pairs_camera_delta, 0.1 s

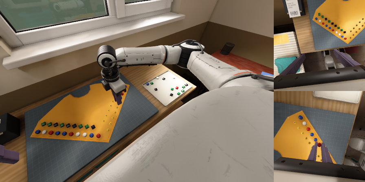R -100 52 549, 1 65 76, 60 60 -52, 17. L -346 186 214, 0 65 76, 80 -46 40, 128. Base. Camera 1324, 0 -65 -76

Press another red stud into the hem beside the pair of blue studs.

R: position x=-8 y=+5 z=-2 rotation rx=+0.0 ry=-0.3 rz=+0.3 grip=-16 | L: position x=+0 y=+0 z=+0 | base forward=+0 left=+0 turn_left=+0.0
